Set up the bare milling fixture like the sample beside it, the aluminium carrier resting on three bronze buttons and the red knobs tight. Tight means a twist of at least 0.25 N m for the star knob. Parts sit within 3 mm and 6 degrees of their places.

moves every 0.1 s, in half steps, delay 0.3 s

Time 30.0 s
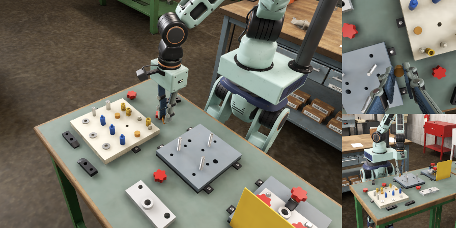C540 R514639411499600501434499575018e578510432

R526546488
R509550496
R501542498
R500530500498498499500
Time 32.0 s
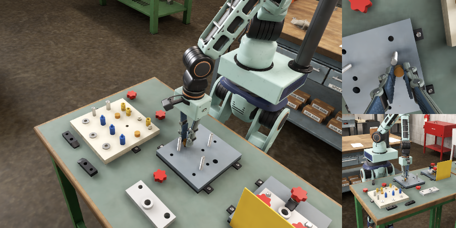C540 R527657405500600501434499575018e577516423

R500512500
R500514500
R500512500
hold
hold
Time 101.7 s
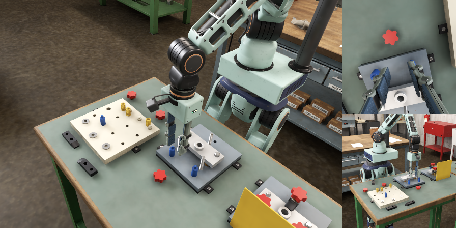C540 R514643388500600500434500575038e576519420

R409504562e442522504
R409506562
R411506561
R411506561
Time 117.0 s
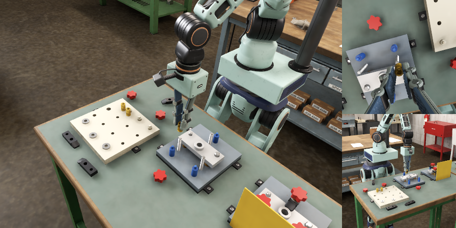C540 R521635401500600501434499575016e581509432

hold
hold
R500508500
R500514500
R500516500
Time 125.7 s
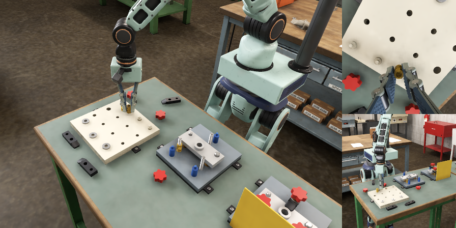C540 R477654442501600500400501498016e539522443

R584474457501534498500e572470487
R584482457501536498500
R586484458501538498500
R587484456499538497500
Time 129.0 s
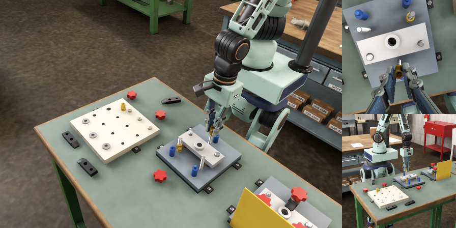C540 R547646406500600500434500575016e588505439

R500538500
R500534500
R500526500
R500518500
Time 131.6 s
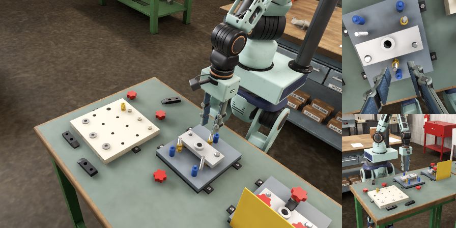C540 R543640409500600501437500578037e588503443

R403514554500538500500
R404514553500538500500
R404516553501538503500
R406516553501538503500e441536470
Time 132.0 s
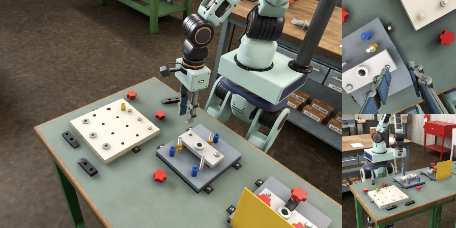C540 R523641419501600501457500590037e579506439

R403514554501538503500
R404514553502536501500
R407514552500534500500
R416514547499526502500
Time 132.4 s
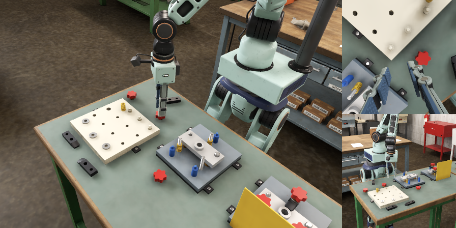C540 R503644431501600500485500599037e565513433

R425512543501518503500
R438508534501510503500
R452506525499506502500
R469504518
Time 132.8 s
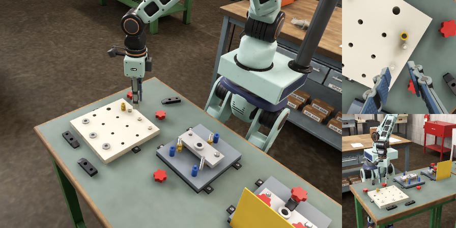C540 R482648442502600500510500600037e549522431

R481504511
hold
R497500501
hold
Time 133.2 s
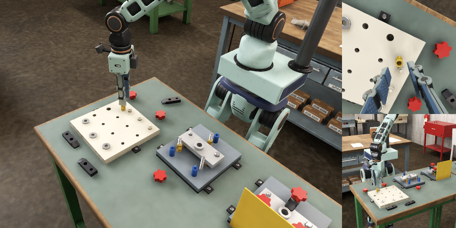C540 R472649448501600500515500599037e541527433

hold
R500504500
R500512500
R500524500e492516489
R498532499e488520487
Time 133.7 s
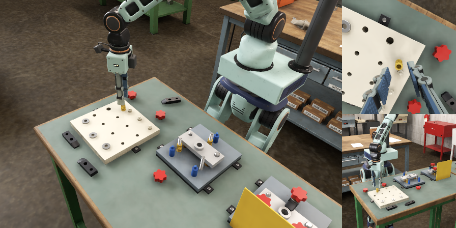C540 R471650449501600500515500599037e540528433

R498532499e487516494
R500526500
R502520501
R500514500
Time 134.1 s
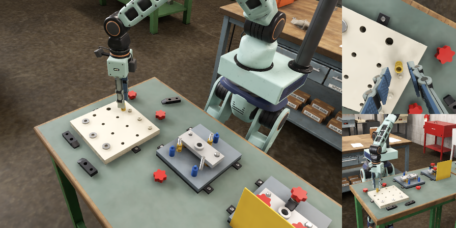C540 R471654449501600500515500599037e538531431

hold
hold
R500500500500502500463
hold
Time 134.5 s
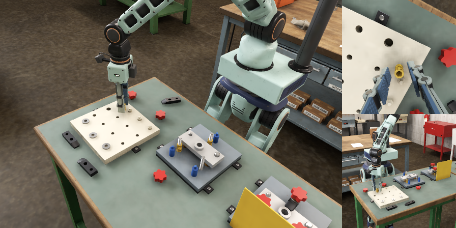C540 R471659449501600500515500599037e536533431

hold
hold
hold
hold
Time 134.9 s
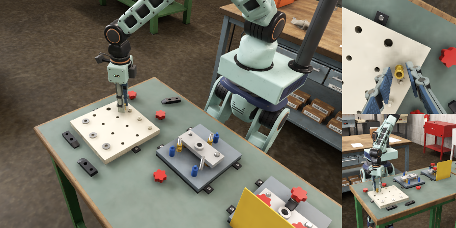C540 R470659449501600500516500599026e536533431

hold
hold
R500490500
R503476499
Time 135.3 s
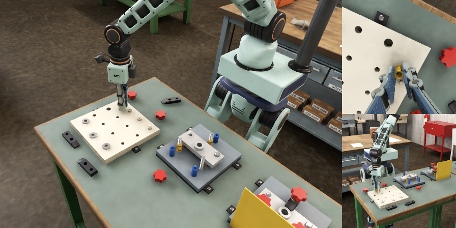C540 R470659449501600500516500599016e536533431

R511460492500498500500
R520446479
R539444459500494500500
R557454444501486498500
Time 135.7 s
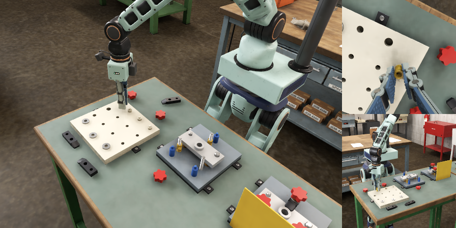C540 R471656449501600500516500599016e537531431

R570464432503478499500
R572476429501472498500e570468490
R574482423500466500500e566472493
R574484425500464500500e561474499
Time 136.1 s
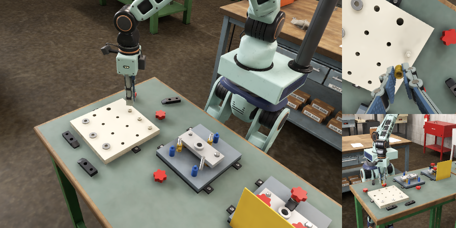C540 R480644439500600501508499600016e549522431

R574484428499464497500e555476503
R575486426499464497500
R576486424501464498500
R574484425500466500500
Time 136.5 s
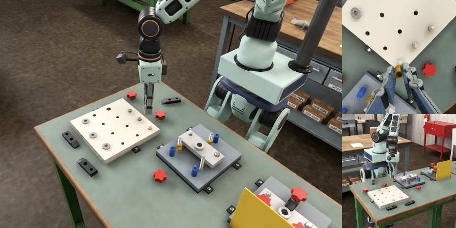C540 R497640422499600501482499598016e564515430

R574484425498464499500
R574486428499464497500
R573486427501468498500
R573488427500474500500e539498493
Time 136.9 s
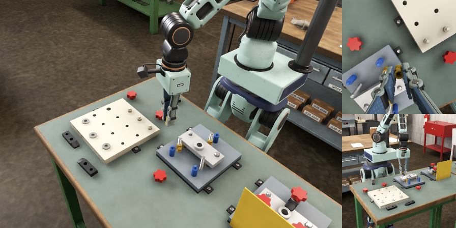C540 R513637406499600501456499590016e575511431

R568494431498480499500e537502489
R558506442498488499500
R541520458
R525528472
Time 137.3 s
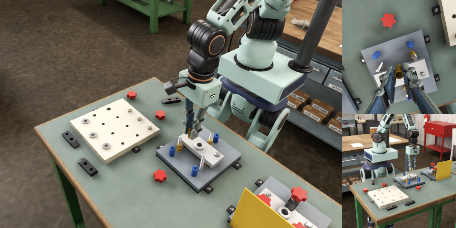C540 R529634390500600501437499578016e584510431

R513526487
R504518497
R499508502
R499502502500498500500
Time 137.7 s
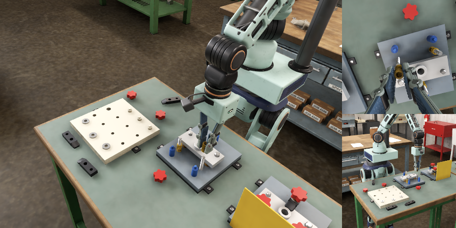C540 R537639381500600501434499575016e588512427

R500500500
hold
hold
R500506500
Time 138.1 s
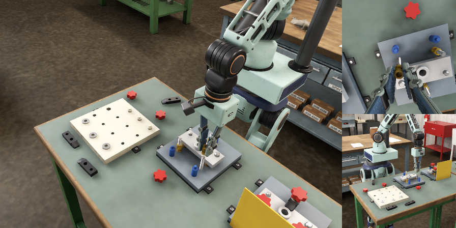C540 R537640382500600501434499575016e588513426

R500514500
R500518500
R500516500
R500512500
R500510500
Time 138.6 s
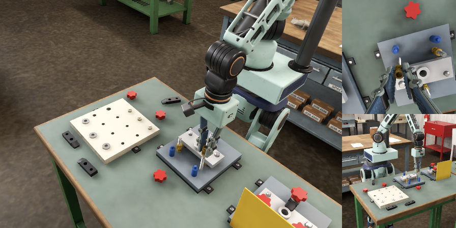C540 R537642381500600501434499575016e587514425

hold
hold
hold
R500506500
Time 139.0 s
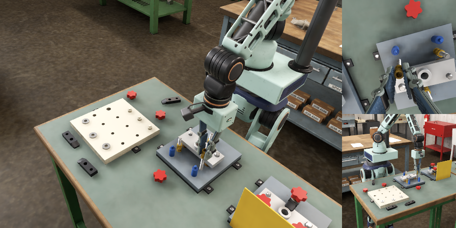C540 R537645381500600501434499575016e587515423

R500514500
R498524499
R498532499
R501536498
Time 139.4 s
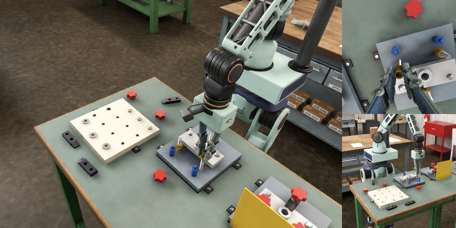C540 R537646381500600501434499575016e586515423

R500538500
R500534500
R500528500
R500518500
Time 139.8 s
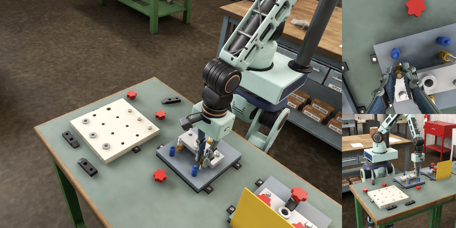C540 R537653381500600501434499575016e585518419

R500512500
R500506500
hold
hold
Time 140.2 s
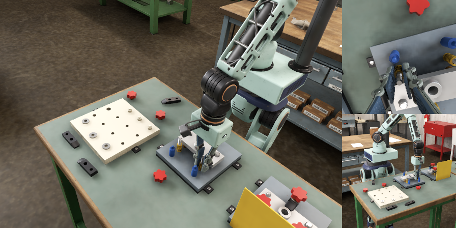C540 R537658381500600501434499575016e583521416

R500502500500500500517
hold
hold
hold
hold
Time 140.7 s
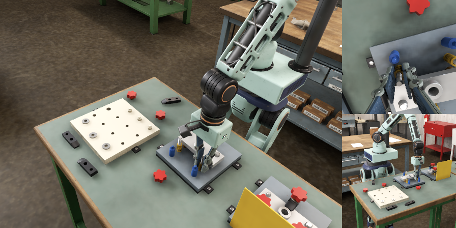C540 R537659381500600501434500575024e582521416

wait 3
R500490500
R500478500
R502458501
R500442500500500500511
